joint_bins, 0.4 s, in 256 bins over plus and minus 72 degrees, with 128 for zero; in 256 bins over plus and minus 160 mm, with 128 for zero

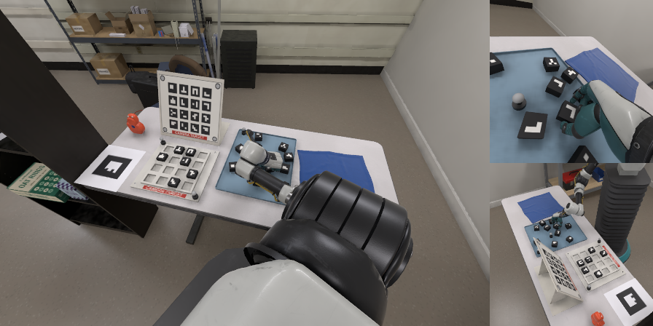R joints -5 33 88 -4 -95 128, 301 -552 30, 16 -12 -98, -57 -82 0, 28, tips 15 17 124, 15 76 125, 6 44 75, -10 40 67, -22 39 59. Torso joints 415. Base. Head -50 51. Camera 42 -64 732, 40 -48 -78, -77 -64 0

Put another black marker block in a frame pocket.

128 128 128 128 128 128 21 128 130 128 128 125 128 128 128 128 128 128 128 128 128 128 128 128 128 128 128 128
